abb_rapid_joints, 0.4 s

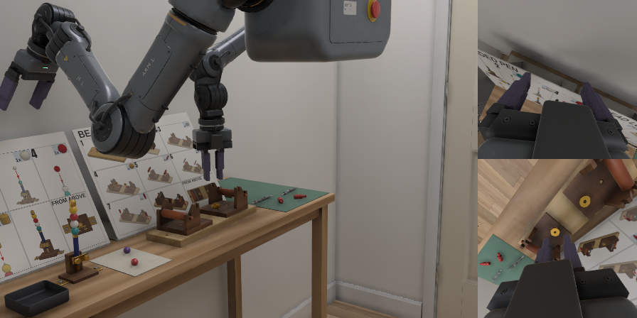R joints 83 23 -115 108 -65 -15 26, 371 -98 127, 0 0 -100, 55 83 0, 24. L joints 29 13 -11 104 6 -104 16, 615 291 345, 48 21 -85, 26 -96 -8, 94. Torso joints 626. Base. Camera -584 1007 464, 61 -77 -20, -79 -61 -2
T_ROB_R: MoveAbsJ [83.3,23.3,-115.5,108.2,-64.8,-14.5,26.5], vmax, fine, tool0;
T_ROB_R: g_MoveTo 24.2;
T_ROB_L: MoveAbsJ [29.1,13.3,-10.6,104.4,5.7,-103.9,16.0], vmax, fine, tool0;
T_ROB_L: g_MoveTo 94.0;
Set_torso [625.7];
Set_base [0.0,0.0,0.0];

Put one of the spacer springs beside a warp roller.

T_ROB_R: MoveAbsJ [83.6,35.1,-116.2,112.2,-63.7,-15.9,34.6], vmax, fine, tool0;
T_ROB_L: MoveAbsJ [29.2,13.4,-10.7,104.4,5.7,-104.0,16.1], vmax, fine, tool0;
Set_base [0.1,0.0,0.0];
